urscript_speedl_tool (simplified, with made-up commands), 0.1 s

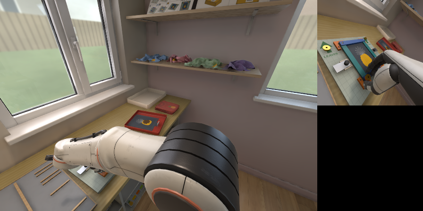R -292 585 407, 1 100 0, 8 0 100, 32, tips 22 40 177, 33 93 178, 9 93 178, -14 57 94, -30 55 84. Base. Camera 1452, 0 49 87, 100 0 0

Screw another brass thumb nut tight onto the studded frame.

speedl(in_tool([0.000, -0.006, 0.007, -0.01, -0.01, -1.29]), a=5)
rq_move(195)
set_thumb([0.000, 0.000, 0.000])
set_index([0.000, 0.000, 0.000])
set_middle([0.000, 0.000, 0.000])
set_ring([0.000, 0.000, 0.000])
set_little([0.000, 0.000, 0.000])
set_base([0.000, 0.000, 0.00])
